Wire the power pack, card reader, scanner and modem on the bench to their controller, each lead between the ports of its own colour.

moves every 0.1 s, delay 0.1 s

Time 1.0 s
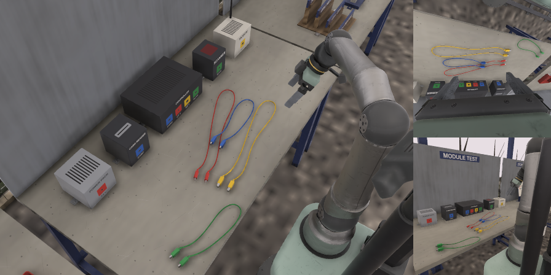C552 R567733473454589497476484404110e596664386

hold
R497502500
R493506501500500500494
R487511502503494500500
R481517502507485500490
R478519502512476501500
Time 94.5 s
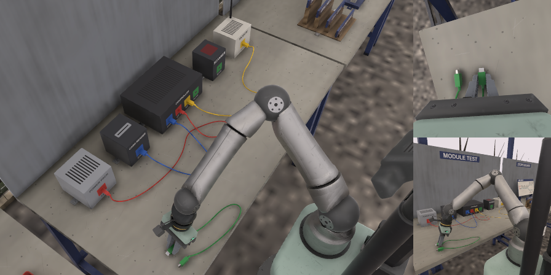C552 R472802368477594476429500570017e544698431

R510468534500507500500e537487514
R513471545500510500500e544487516
R515476554500514500500e546487513
R516481556500516500500
R516486557500516500500
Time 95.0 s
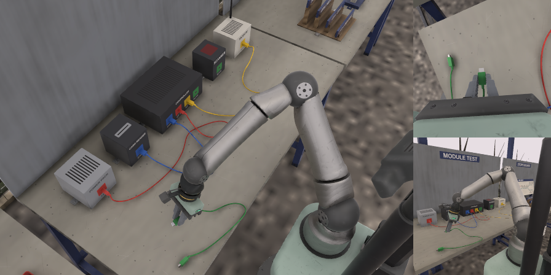C552 R477786389473594481440499580017e565690438

R516489559500516500500
R516492560500516500500
R516494560500516500500e531499505
R515496559500517500500e527501505
R515497560500517500500e523501503
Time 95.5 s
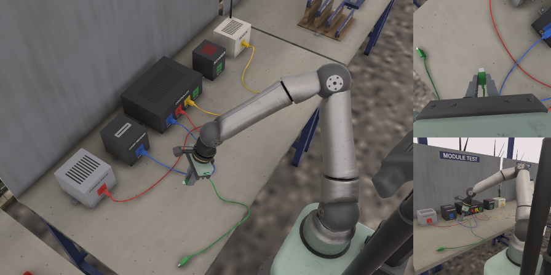C552 R486780421468594489468500595017e585687442

R514498560500516500500e519502503
R514499561500516500500e515503504
R513501561501517500500e511504505
R513502560501517500500
R513504560500516500500
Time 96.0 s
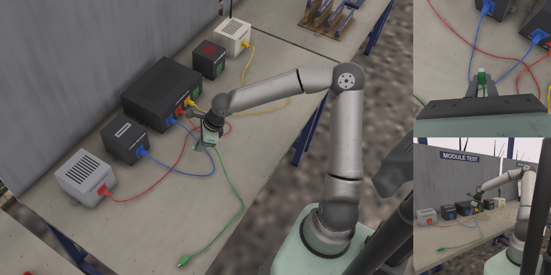C552 R493779455466594500499500600017e595689444

R512504561500516500500
R511505561501516500500e499511511
R510507560501517500500e497514513
R509508561501517501500
R506510561501516501500
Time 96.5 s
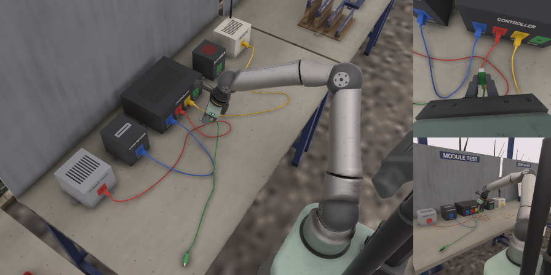C552 R499782489468594510530500595017e596695450

R504512560501515500500
R501514557501514500500
R496515548501510500500e483529520
R492516538500506500500e483529518
R491514524e485521511
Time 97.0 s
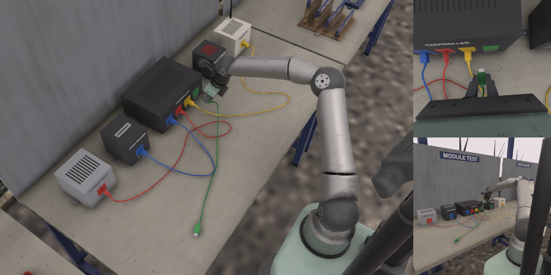C552 R499789520471594519554500584017e588708460

R491509512e489513506
R495504505501500500500e495506502
hold
hold
hold
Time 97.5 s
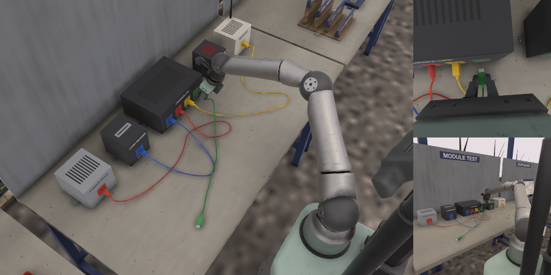C552 R496793527471594520556500583017e583715463

R497500503
R494499505
R493500505
R494500505
R496500504
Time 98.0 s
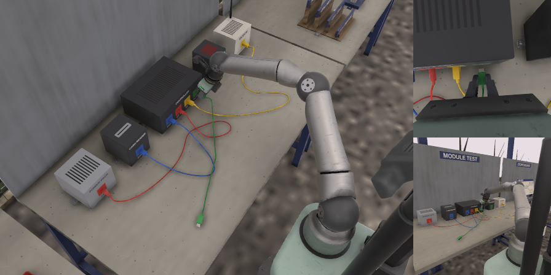C552 R494793529471594519556500583017e581716464

R496500502
R496500502500500501500
R494500503
R493499503
R491499504501500501500
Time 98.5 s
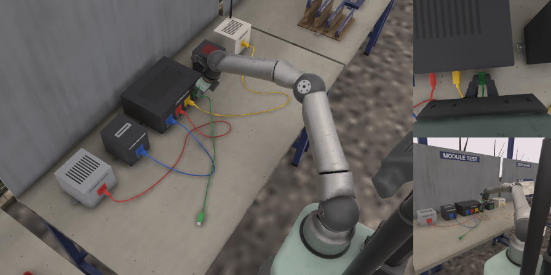C552 R492793530471594519556500583017e579718465

R490500504
R489500505
R491500503
hold
hold
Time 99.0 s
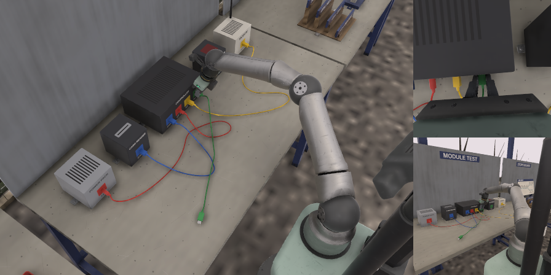C552 R491793531473594519556500583017e576720465

R494500502
R496499501
R499499500
R500499499500500501500
R501499499
hold
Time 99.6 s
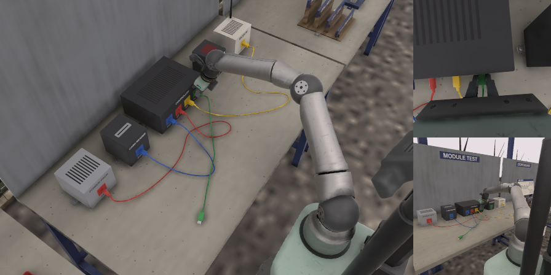C552 R491793531471594519556500583017e577719465

hold
R500499499500500500512
R499499500
hold
R500501500
hold
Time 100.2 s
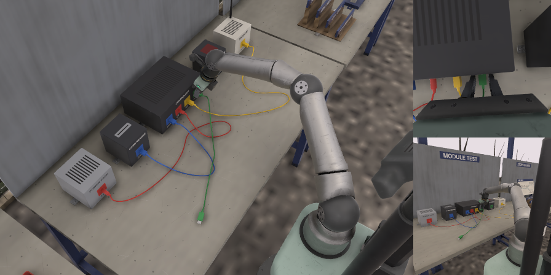C552 R490793531471594519556500583029e577719465

hold
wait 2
R501494498
R502488495
R504480486500499500500
R504476476500497500500
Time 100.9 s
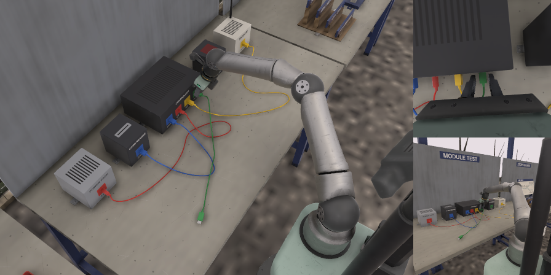C552 R491791531471594519556500583029e578717464

R505475463501490501500e524473488
R504479452501484501500e530475488
R503483447500479502500e529479488
R501488446500476502500e527485490
R501492446500475502500e525491494
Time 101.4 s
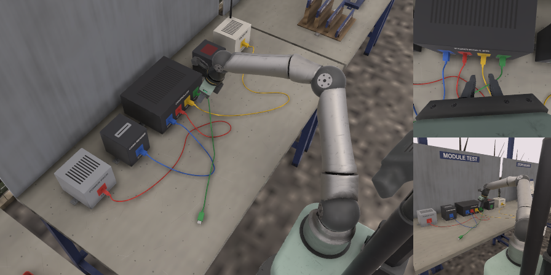C552 R494778509466593514536500593029e590703457

R500494445500474502500
R500497445499474502500
R500498445499475503500
R499499445499475503500
R499501445499474502500e511510506
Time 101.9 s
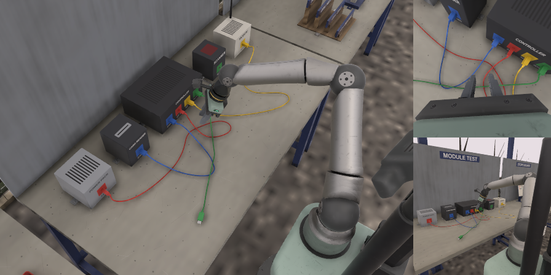C552 R495776479459591496490500599029e602700455

R499503445499474502500e508514509
R499503445498475502500e504513509
R499504445498475502500e498513510
R498505446498475502500e494515511
R498506446498475502500e489516512
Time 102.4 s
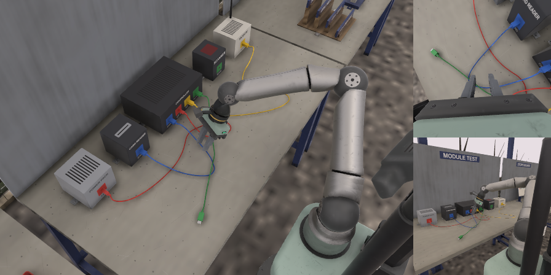C552 R495777448463590475444500583029e605706459

R499508446498475501500e484516512
R499509446498475501500e479516511
R498511446498475501500e474516510
R498513447498476501500e469517509
R499515449498478501500
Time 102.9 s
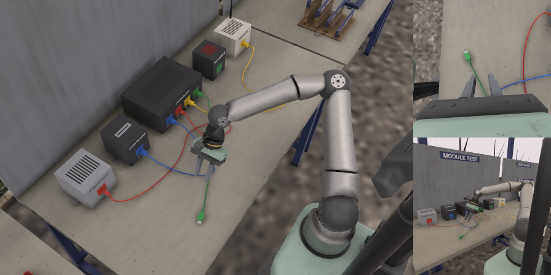C552 R495781418477588458412500548029e595714464

R499517456498484501500
R498518466498490500500
R499516479499495500500
R500512490
R501506497
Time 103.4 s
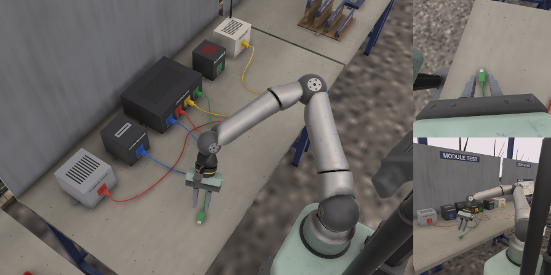C552 R494791397489586450403500523029e580720466

hold
hold
R500500500
hold
R500504500500500500497
R499511500500501500500
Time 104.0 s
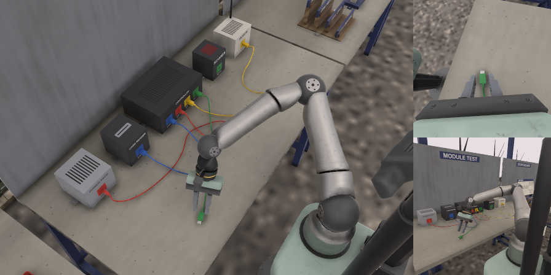C552 R495792396488586450403500523028e580720466

R499516499500502500500
R500518499500502500500
R501515500
R500509500
R500504500e499504502
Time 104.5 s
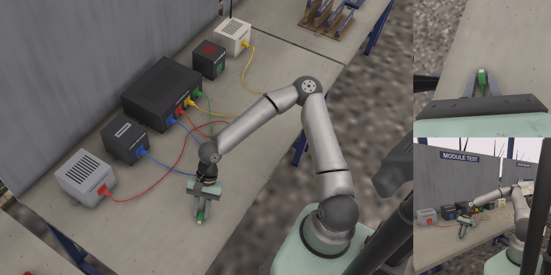C552 R495800396487586451403500525026e578722466

Re500503501
R500500500
R500500500500500500489
hold
R500500500
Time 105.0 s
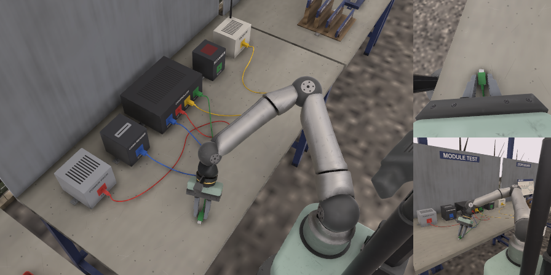C552 R495801396487586451403500525024e578723467

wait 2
R500503500
R500506500
R500508500
R500508499500500500490
R500508499
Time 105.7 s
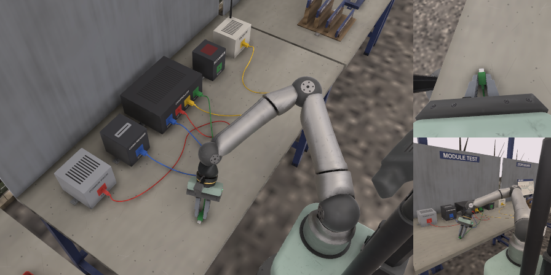C552 R495802396487586450403500525018e578724467

hold
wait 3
R500501499
R501494501
R503481509500501500500
R505470520500503500500
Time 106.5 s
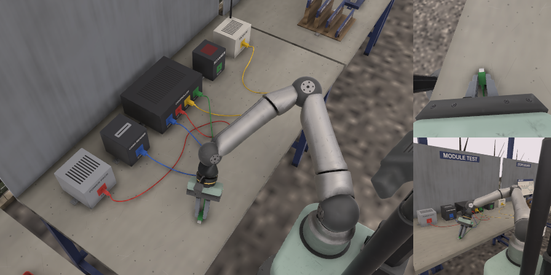C552 R495801396487586451403500525017e578723467

R510468534500508500500e536490500
R514470545500513500500e546491499
R516475552500518500500e550490495
R515481554500520500500
R515486556499520500500
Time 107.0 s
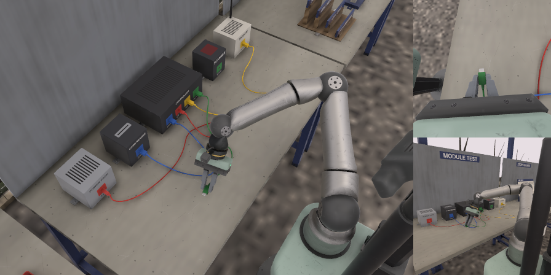C552 R500785416478586454410500543017e599717466

R516489557499521500500
R516492557500521500500
R515493557500520500500e528496490
R515495558500521500500e525498491
R515496558500521500500e520498492
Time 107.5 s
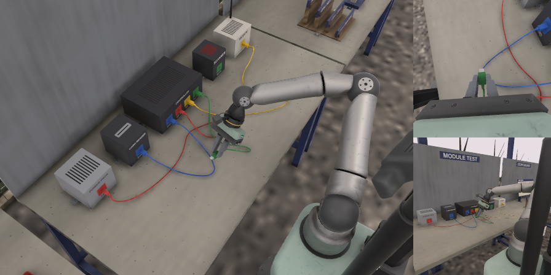C552 R508779448461585465433500575017e620714461

R515497558501521500500e515497493
R514499558501521500500
R514500559500521500500
R514501559500521500500
R513502559500520500500
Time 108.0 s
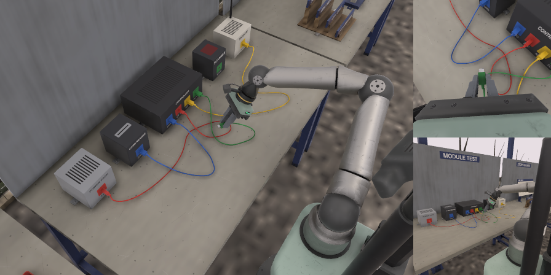C552 R515778477451585481464500593017e627713458

R512502558501520500500e497502502
R511504558501521500500
R512505559501521500500
R510506559500521500500
R509507559500521500500
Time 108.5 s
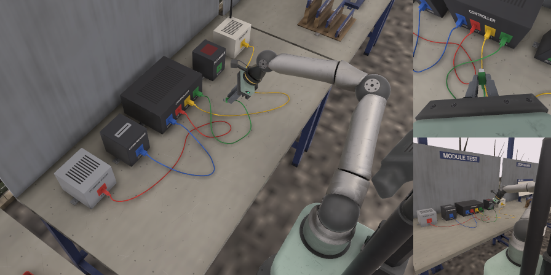C552 R522779513448585503507500600017e625714459

R508508559501521500500e481510511
R506510559501521501500
R503513558501520501500
R500515556501517500500
R495516549501512499500
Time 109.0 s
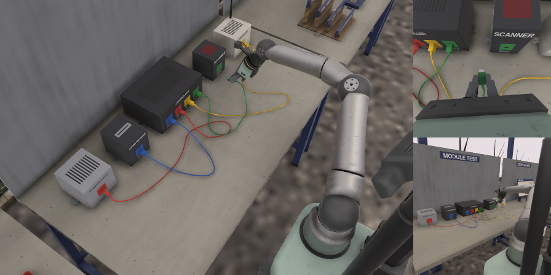C552 R525784543452585521541501591017e613720466

R491516539501507500500
R490513524501504500500
R492510512
R495505504500500500500
hold
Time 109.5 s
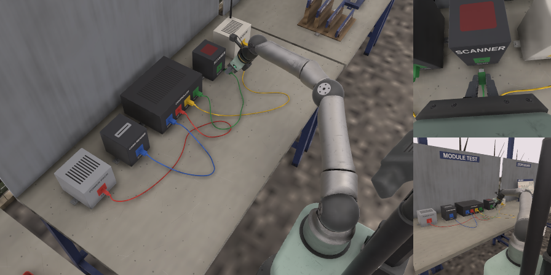C552 R522791564456585530556500583017e598732472

hold
hold
R497501503
R494501506
R493501506
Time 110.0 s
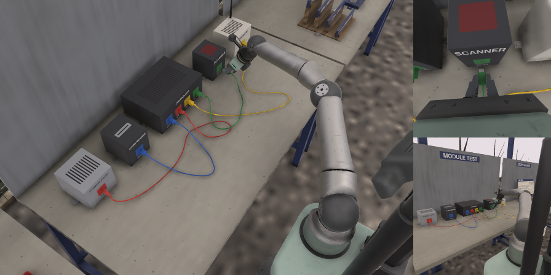C552 R521792564456585530556500583017e596733472

R494500505
R495500503
R496500502
R496500503
R494501503
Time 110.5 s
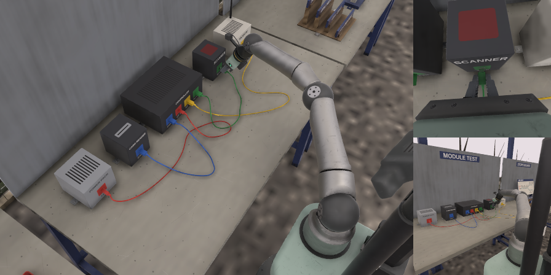C552 R518792567456585529556500583017e591736473

R492500503
R490500503
R488501504501500502500
R487501504
R488501503
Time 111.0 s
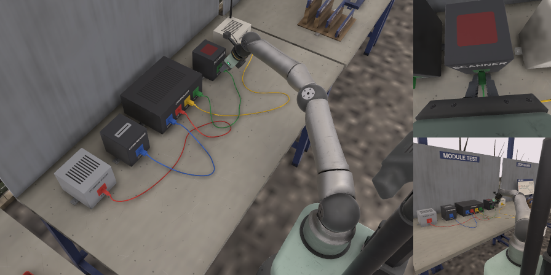C552 R516792568457585529556500583017e586738473

hold
hold
R493501501
R496500500501499501500
R498500500
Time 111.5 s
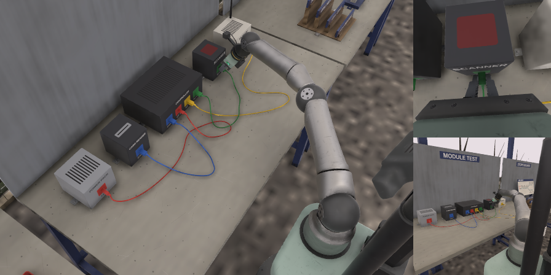C552 R516792569457585530556500583017e586739473

R500500499
R501500499
R500500498499500500500
hold
hold
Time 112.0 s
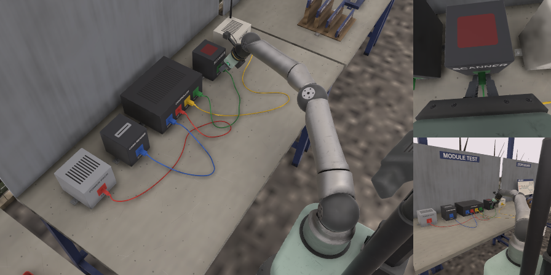C552 R516792569456585530556500583017e587738473

R500500499500500500512
R499500499
hold
hold
hold
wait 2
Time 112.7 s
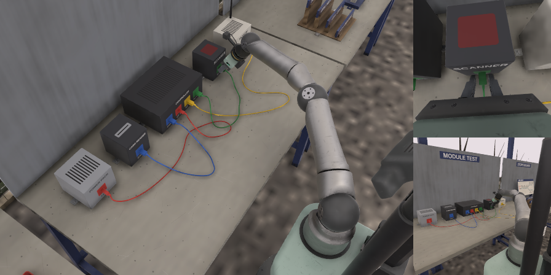C552 R516792568456585530556500583029e587738473

R502495498
R504488496500500500505
R508476489499500498500e514482496
R510468480497500496516e517473492
R513462469495500494500
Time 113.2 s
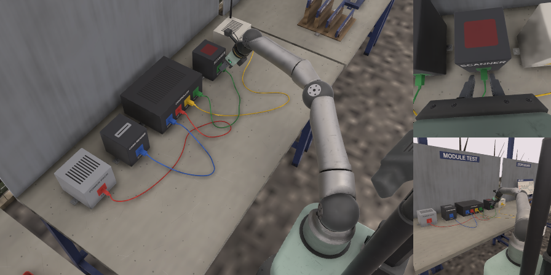C552 R518785565458586529556499583047e591733472

R513463460493500491500
R512469458493500491500
R508478462494499493500
R506487473496499495500
R502493483
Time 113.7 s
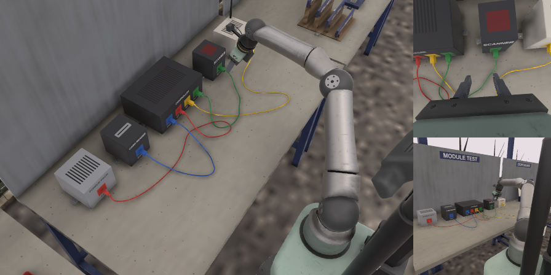C552 R524769545471593520556500583050e598713463

R501497492
hold
hold
hold
hold
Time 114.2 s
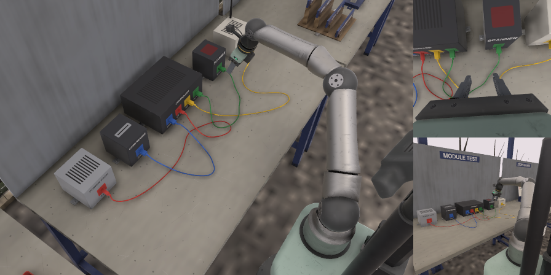C552 R525767542472594519556500583050e600709461

hold
hold
hold
hold
hold
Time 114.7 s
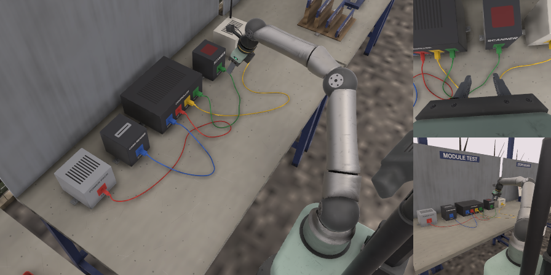C552 R525767542472594519556500583050e600709461

done
